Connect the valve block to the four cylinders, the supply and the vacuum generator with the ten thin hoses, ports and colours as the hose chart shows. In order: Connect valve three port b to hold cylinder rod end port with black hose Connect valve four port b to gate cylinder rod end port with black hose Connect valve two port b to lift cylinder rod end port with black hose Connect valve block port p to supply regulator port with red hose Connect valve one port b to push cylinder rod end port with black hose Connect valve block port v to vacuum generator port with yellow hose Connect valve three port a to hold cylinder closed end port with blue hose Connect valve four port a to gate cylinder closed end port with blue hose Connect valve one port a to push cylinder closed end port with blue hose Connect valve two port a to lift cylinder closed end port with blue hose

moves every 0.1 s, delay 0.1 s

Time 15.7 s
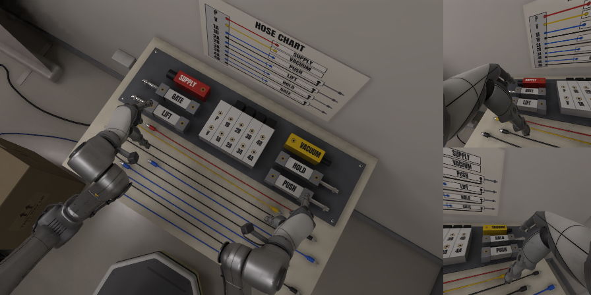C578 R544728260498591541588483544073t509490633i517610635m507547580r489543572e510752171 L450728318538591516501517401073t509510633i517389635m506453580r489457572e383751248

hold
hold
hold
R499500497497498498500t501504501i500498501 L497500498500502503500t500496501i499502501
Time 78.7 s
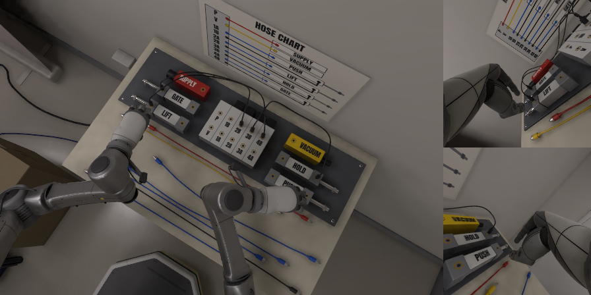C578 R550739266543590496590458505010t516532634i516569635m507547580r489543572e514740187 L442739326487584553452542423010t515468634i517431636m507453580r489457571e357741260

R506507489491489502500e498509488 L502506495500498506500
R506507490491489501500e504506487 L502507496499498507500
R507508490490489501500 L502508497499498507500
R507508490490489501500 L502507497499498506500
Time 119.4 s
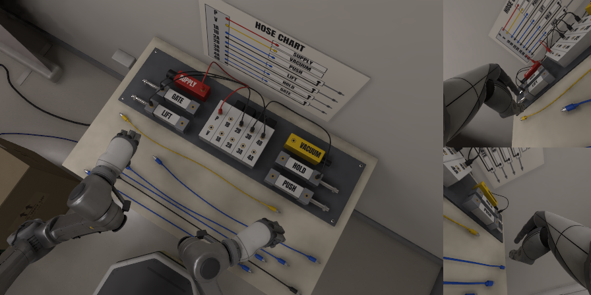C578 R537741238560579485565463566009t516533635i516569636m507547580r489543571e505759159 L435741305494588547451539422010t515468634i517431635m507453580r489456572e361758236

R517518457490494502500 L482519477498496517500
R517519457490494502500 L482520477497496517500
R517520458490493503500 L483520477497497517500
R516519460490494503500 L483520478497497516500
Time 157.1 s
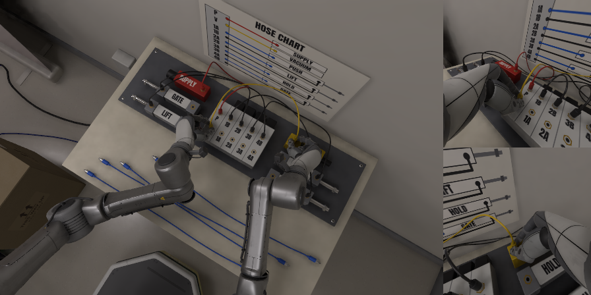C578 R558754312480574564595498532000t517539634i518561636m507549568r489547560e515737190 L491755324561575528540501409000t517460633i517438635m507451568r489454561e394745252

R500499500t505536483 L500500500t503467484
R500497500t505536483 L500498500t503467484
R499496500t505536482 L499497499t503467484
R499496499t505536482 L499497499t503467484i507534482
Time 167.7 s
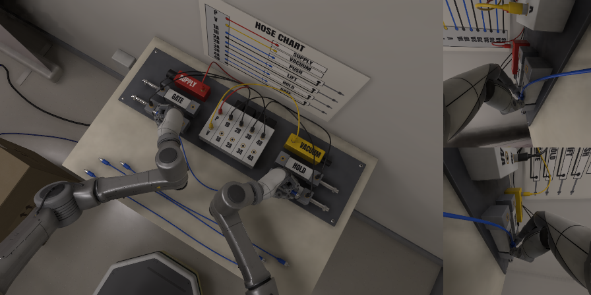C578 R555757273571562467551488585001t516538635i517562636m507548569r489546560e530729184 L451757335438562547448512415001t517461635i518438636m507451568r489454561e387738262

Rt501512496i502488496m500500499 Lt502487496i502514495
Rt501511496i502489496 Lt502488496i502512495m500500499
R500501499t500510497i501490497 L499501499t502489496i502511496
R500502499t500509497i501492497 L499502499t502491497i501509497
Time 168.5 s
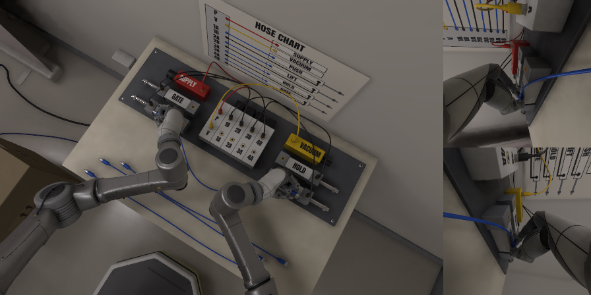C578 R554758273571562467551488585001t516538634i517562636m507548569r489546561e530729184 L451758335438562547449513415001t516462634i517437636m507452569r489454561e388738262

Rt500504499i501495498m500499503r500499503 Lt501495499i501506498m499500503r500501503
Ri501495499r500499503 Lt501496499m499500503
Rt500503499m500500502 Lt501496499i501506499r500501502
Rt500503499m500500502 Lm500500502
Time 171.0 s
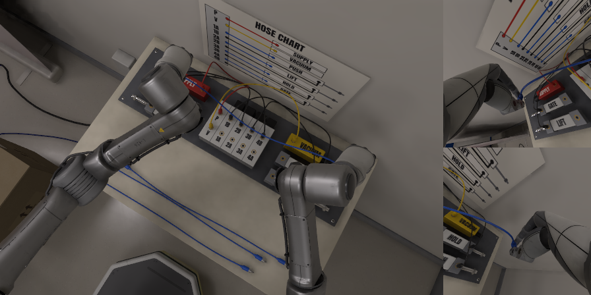C578 R580706280524595480563501577001t516538634i517561635m507548568r489546561e542700194 L471706346471595511464499407001t516462635i517439635m507451568r489453560e415703274

R521492527509507512500t502519493 L527492523495490485500
R518494522510508511500t502519493 L526494518496490485500
R514496517511508510500t502519493 L524496511497489485500
R508499513512509509500t502519493 L524499503498489484500
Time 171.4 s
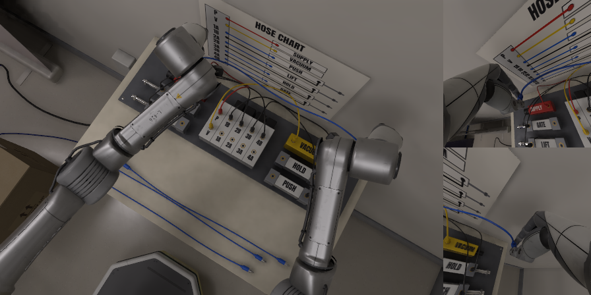C578 R589703293502599490571506570001t516538634i517561635m507548568r489546561e537685204 L485703355490599496478494403001t516462635i517439635m507451568r489453560e427684273

R499502511513509509500t502519493 L526502495500490483500
R490507513513509509500t502519493 L529507489501490483500
R481511517514509508500t502517495i503484494 L533512484500490484500
R475515519514509508500t501511497i502489496m500500499r500500499 L536515482500490484500
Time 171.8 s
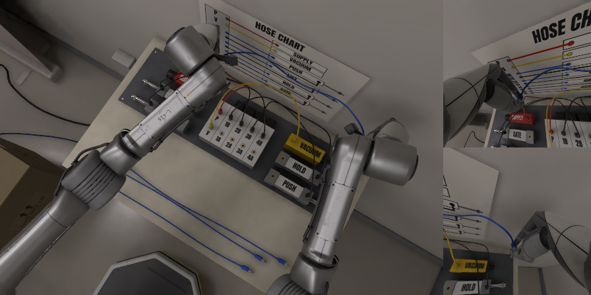C578 R588705301485598512580505559001t516538634i517561635m507548568r489546561e535687206 L501705353518598494495495400001t516462635i517439635m507451568r489453560e433684268

R471518520513508508500t501510497i502490496e490526501 L538518480501490484500
R468520521513508507500t501510497i501491497 L538520478502490484500
R468523520514508507500t501511497 L537523477503491484500
R468528515514505507500t501511497 L530528476503491485500e504530483
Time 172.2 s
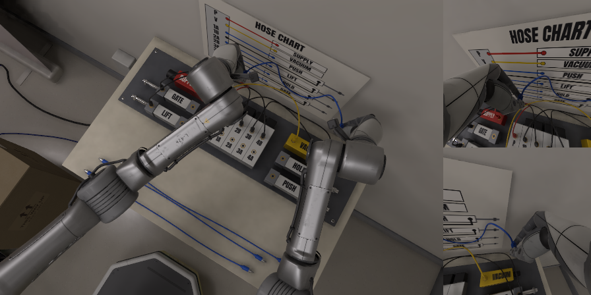C578 R577712310477592531586504551001t516537635i517561635m507548567r489546560e532697205 L517712346539592499508495400001t516462635i517439635m507451568r489453560e437692263

R470534507514501506500t501512497i502487496m500500501 L519533474504492486500e492542488
R472536496512497505500t501514496i502485495 L506535469504493487500e479551492
R474533484509493504500t502516495i503484494 L493532461503495490500e473555489
R475529477507491502500t502518494i503482493 L484528458503497493500e468551491
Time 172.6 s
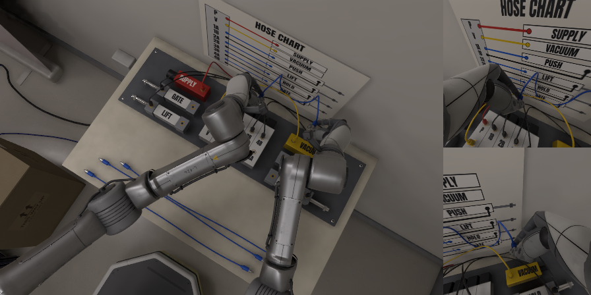C578 R564726315470582549587502549001t516538635i517562636m507548568r489546560e526717200 L527725335556582510520498402001t516462635i517439635m507451568r489453560e433711257

R476529473506491502500t502520493i504481492 L480527458502498495500e463542497
R479530474504492502500t502520493 L480529461501499496500e462531503
R482532477503493501500t502519493i503481492 L482531465501500498500e463522507
R486531482502495501500t502519493 L485531474500500499500e469513509
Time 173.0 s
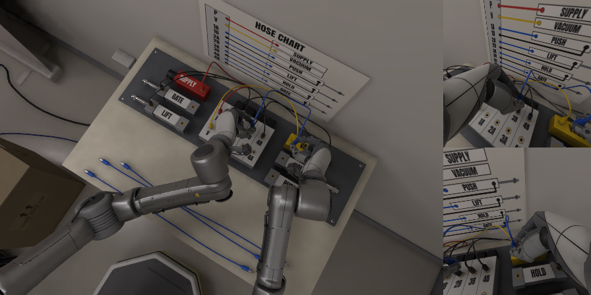C578 R554739304462576552581500559000t516538635i520561636m507548568r489546560e523735185 L521737317563576516524500403001t516462635i517439635m507451568r489453560e417731254

R491526488t503519493 L488527484e479507506
R495517493t502514496i501487495m500500499 L492518492e490504501
Rt501509497i500491497 L496508498t502483494i503516494e497501500
R499501498 Lt502485495i502515495
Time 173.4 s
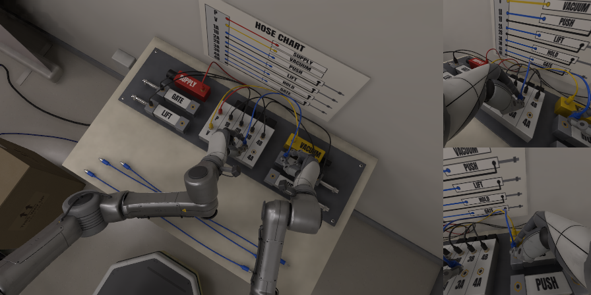C578 R550750299459575552578499562001t516538635i518561636m507548568r489546560e520742178 L516749309564575517524500403001t516462635i517439635m507451568r489453560e407736256

R499499499t501510497 Lt502491497i502509497m500500499
Rt501511497m500500501
hold
Li501510497
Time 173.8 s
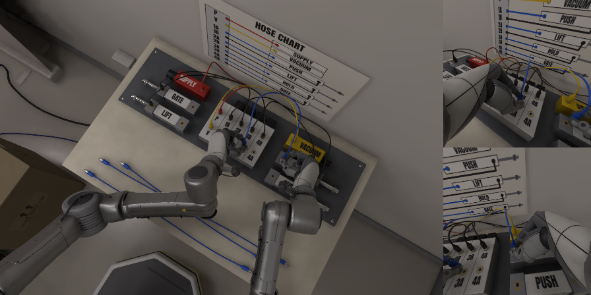C578 R550751298459575552578500563001t516537635i517562636m507548568r489546560e520742177 L516750309564575516524500403001t516462635i518438636m507451567r489453560e407736256

R498498500 L498498500
hold
hold
hold
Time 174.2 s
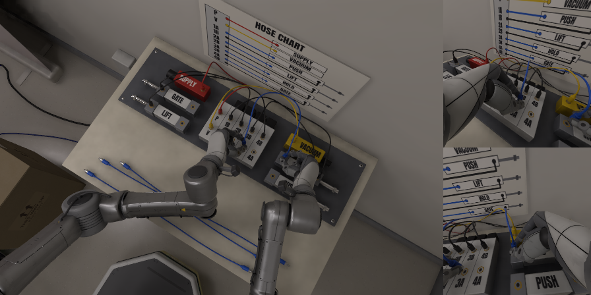C578 R550751299459575552578500563001t516538635i517562636m507548568r489546560e520742178 L516749309564575516524500403001t516462634i517438636m507451567r489453560e407736256

R498501499t501515495i502486495r500500501 L498501499t502486496i502514495m500500501r500501500
R498504498499500499500t502518494i503483493 L498504499t502482494i503518493
R498504498t502519494i503482493 L499505499t502482494
R499504499t502518494 L499504499t502482495
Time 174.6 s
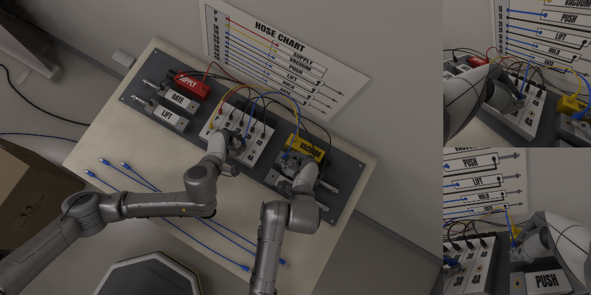C578 R549752298460576551578500563001t516538634i517561636m507548568r489546561e520743177 L516751309564575516524500403001t517462634i517438636m507451568r489454560e407736256

R499504500t502519494 L498504499t502482495
R498504500t502518494 L498504499
R498504499t502518494 L499504499
R499504499t502520493i503481493 L499505500t503479492i504522491
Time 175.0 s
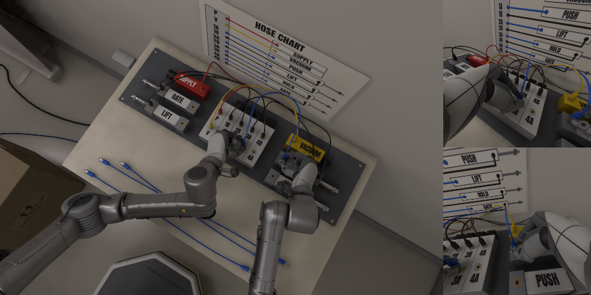C578 R549754298460576551578499563001t516538635i517561636m507548568r489546561e519743177 L516752309564575516524500403000t516461635i517438636m507451568r489454560e406737255

R499504500t502524491i504477490 L500504500500500501500t503475490i505525489
Rt503527489i505474488 L500503500t504472488i506528486
Rt503530487i505470486 Lt504469486i506532484r500499500
Rt504534485i504468483 Lt504466484i507535481
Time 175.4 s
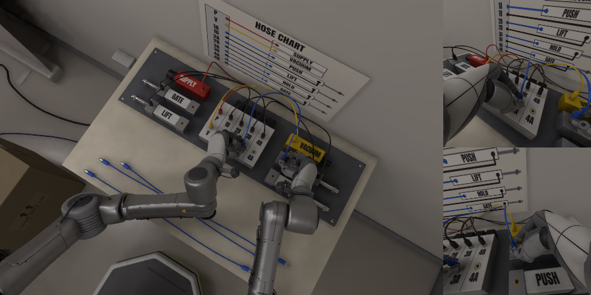C578 R549754298460576551578499563000t517539634i519561636m507549568r489546561e519743177 L516753309564575516524500403000t517461635i517438636m507451568r489454560e407737255

Rt504536482i506465480 Lt505465483i508536480
R499503500t505536482 L499504500t505465483
R499506500t505536482 L499507500t505465483
R499509500t505536482 L499510500t505465483
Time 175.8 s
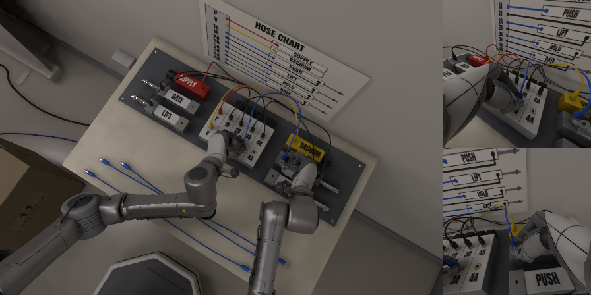C578 R549754298460576551578499563000t517539634i518561636m507549568r489546561e519743177 L516753309564575516524501403000t517460635i517439636m507451568r489453560e407737255

R499512500t505536482 L500512500t505465483
R499512500t505536482 L500512501t505465483
Rt505536482 Lt505465483
R499506499t505536483m500500499 L499507500t505465483
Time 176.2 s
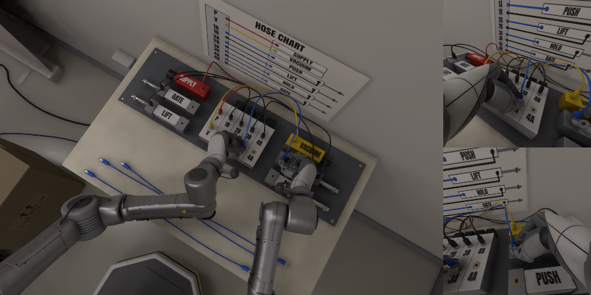C578 R549756298460575552578499563000t517540634i518562636m507549568r489546561e519744177 L516755309564575517524501403000t517460634i517438636m507451568r489453560e407738254

R499502500t505535483 L499503500t504464482i507535481
R499499500t505535482i507464480 L499500500t504464482
R499497500t505536482 L499498500t504464482
R499496499t505536482 L499497500t505464482
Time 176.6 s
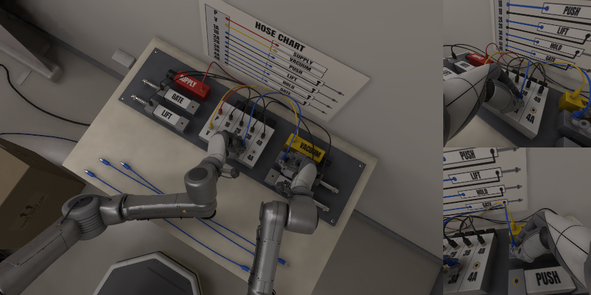C578 R549756298459576551578500563000t517539634i517561636m507549567r489546561e519744177 L516754309564576516524500403000t517460634i518438636m507451568r489453560e407738254

Rt504536483 L499497500t505464482
Rt504530487i506470486r500501499 Lt503471487i505529486m500500499r500500499
Rt504530487 Lt503470487
Rt504533484i507467483 Lt504467484i506532483
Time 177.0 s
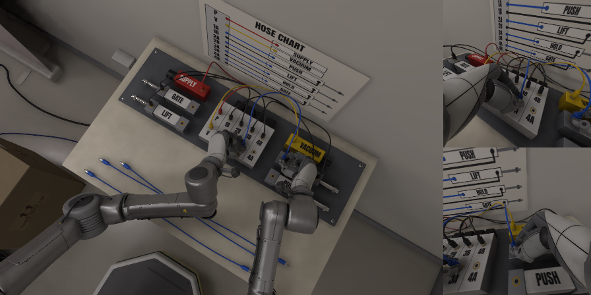C578 R549756298459576551578500563000t517539634i517562636m507549567r489547560e519744177 L516754309563576516524500403000t517461635i518438636m507451567r489453560e407738254

R498498499t504530487i506470485m500500501r500499501 Lt502482494i503517494
R498499499t501516494i503484493m500500504r500498505 L498499499t500499500i499500500m500500501r500500501
R499500499t499499499i500501499m499500507r500498507 L498500499t500501500i500499500
Rt499493500i499507500m499499507r500497510
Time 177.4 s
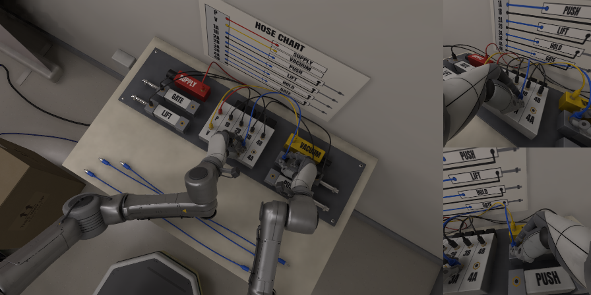C578 R549756298460576551578499563000t517539634i517562636m507548570r489546563e519744177 L516754309563576516524500403002t516462635i518437636m507451568r489453560e407738254

Rt499493500i499507500r500498507 Lt500500499i500500499
Rt499494500i499507500m500500502 L499500500t500500499
R501495497t500498500i500502500m500500502 L495495499t499504499i499496499e496496508
R506486491m500500502 L488486497t499507500i499493500m500500502r500502505e490495512
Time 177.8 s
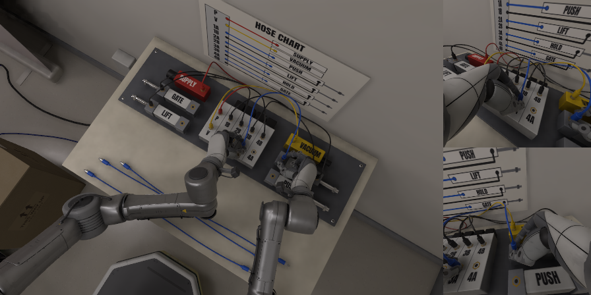C578 R550755298460576551578500563011t515531634i517570635m507548576r489543571e519744177 L515754309563576516524500403005t516464634i517435635m507451568r489453560e406737255

R508478483500499498500t500501500i500499500m500500502 L478478494t499505500i499494500m500503505e484498511
R507474474499497495500m500500502 L466475491501500502500t500502500i500498500m500502508r500501506e476502509
R503474470499495490500m500500502 L461476491503500504500t500499500i500501500m500501504r500501505
R499478472499494486500m500500502 L464481492504500505500m500500503r500501505
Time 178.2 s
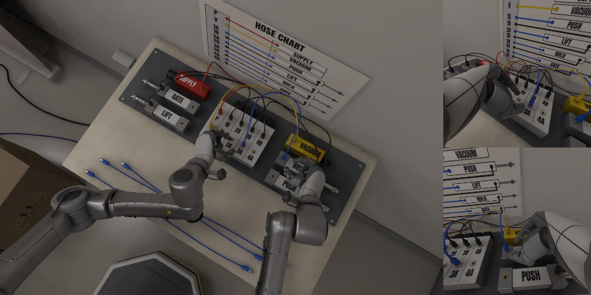C578 R553746289463578550576495565010t516532634i517569635m507547578r489543571e523743172 L505745306562576517524502403011t515469634i517430635m507454574r489455567e399738259

R496482476498493484500 L469485494504500506500m500500502r500501504
R495486478498494484500 L473488495504500507500r500501502
R494489479499494483500 L475489496504500507500m500500502
R493490479499495483500 L477490495504499507500m500500502e489496507
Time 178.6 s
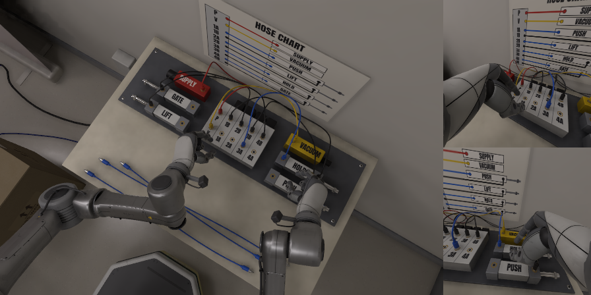C578 R552739278482587545565477572010t516532634i517569635m507547580r489543571e529744160 L490739304554581523524512404009t516468634i517431635m507454577r489457571e389739261

R491490480499496484500e508500482 L478491495504499507500m500500502e491495508
R491492481499496484500 L478492496504499508500m499500502e492496506
R492493480500497484500 L477494496504499509500m499499502e492496505
R492494479500499484500 L477494495503498508500e493496505
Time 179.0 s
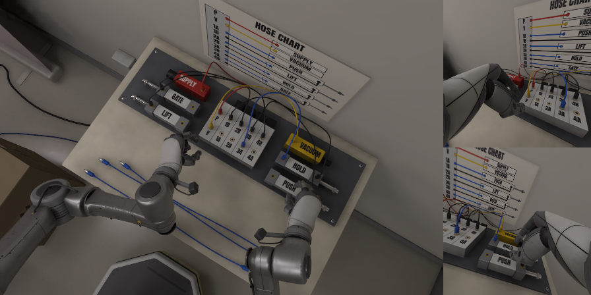C578 R550736270499590544555464575010t516532634i517569635m507547580r489543571e531745154 L481736303546584529523520405009t516468634i517431635m507454579r489457571e385737263

R491495478499500484500 L475495495502498509500m500499501
R491497476497502484500 L473496495501498511500
R491499473495504484500 L469497495499498512500
R492500471493506486500 L465499494497499514500
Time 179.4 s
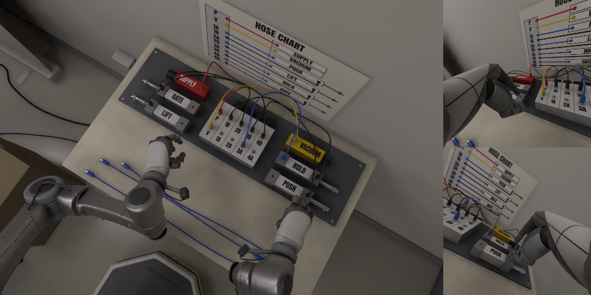C578 R548734259523588541546453575010t516532634i517569635m507547580r489543571e530747146 L470734301533589532523526406010t516468634i517431635m507453580r489457571e381736265

R493502471491508487500 L465501493497501516500e498515485
R494505473491508489500 L467503495497503516500e511536461
R495507475491507491500 L470507495497504516500e515537456
R496508478491506492500 L473509495497505516500e510526466
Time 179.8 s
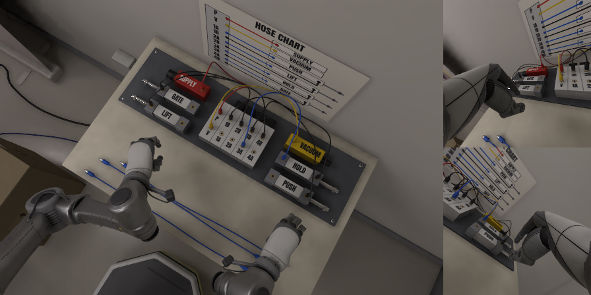C578 R546736247543586527546454576010t516532634i517569635m507547580r489543571e529749141 L454735299513595527514526404010t516468634i517431635m507453580r489457571e380743258

R496508482491505493500 L477509496498507516500e503516478
R497509484491505494500 L479509497499508515500e497510486
R497510485491504495500 L481510497499508514500e492506492
R496511485491504496500 L482511496499508514500e488503497
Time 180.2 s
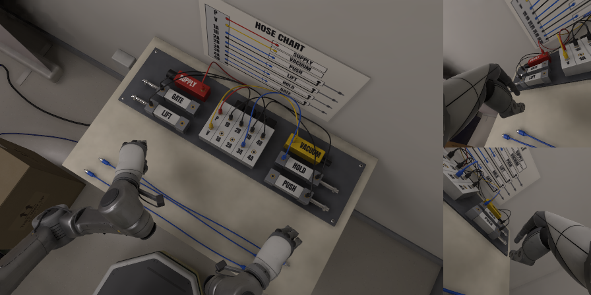C578 R545740238553584513547458578010t516532634i517569635m507547580r489543571e528750139 L444740297494597524497524403010t516468634i517431635m507453580r489457571e381752247

R497511486491503496500 L483511496499509514500e487503497
R497511488491503497500 L484511496500509514500e489505494
R498511489491503498500 L486512497500509514500e490506491
R498512489491502498500 L487513497500510514500e490507488
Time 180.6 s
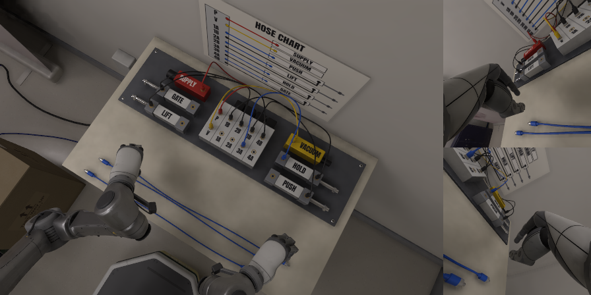C578 R544745232558582499548467581010t516532634i517569635m507547580r489543571e528751138 L436745296477594526479521405010t516468634i517431635m507453580r489457571e375754245

R498512489491502499500 L487513496501510514500e489507487
R497513490490502499500 L487514495502510513500e488508487
R497514491490501499500 L488515496502510513500e488508486
R498514492490501500500 L489515497502510513500e485505490
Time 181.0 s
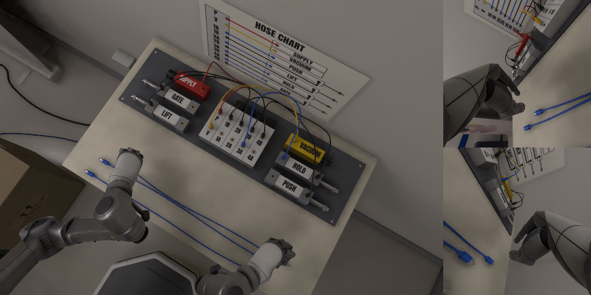C578 R544751227559579486550477584010t516532634i517569635m507547580r489543571e527751137 L430751295462587532461516410010t516468634i517431635m507453580r489457571e370757239

R499513492491501501500 L490514497502509512500e482501496
R498510494492501501500 L492512497502508510500
R499507496495501500500 L495508498502505507500
R499502498498500500500 L497503498
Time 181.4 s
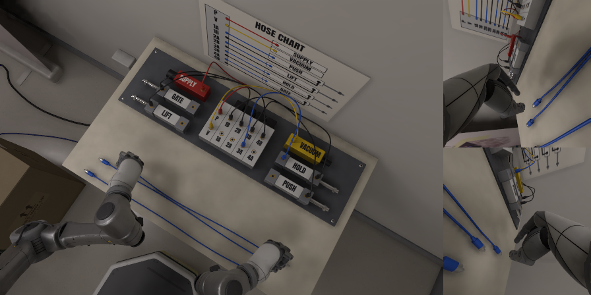C578 R543756224558577475551488585010t516532634i517569635m507547580r489543571e527751138 L426756294452578541447511416010t516468634i517431635m507453580r489457571e362758236

hold
hold
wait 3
R500500500 L500500499
hold
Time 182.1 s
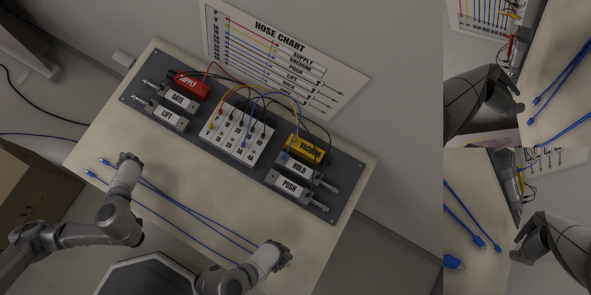C578 R543757223558577475551489585010t516532634i517569635m507547580r489543571e527751138 L426757294451577541446511416010t516468634i517431635m507453580r489457571e361758236

hold
hold
R502504498497500498500t500502500i500497500 L497504501500501504500t501497500i500503500
R504509496493500496500i500497499 L495510503500501508500t500496499i500504499m500500499
R504516497491501494500t501507498i501492498m500500497r500501497 L496516503502500510500t500499500i500501500m500501500
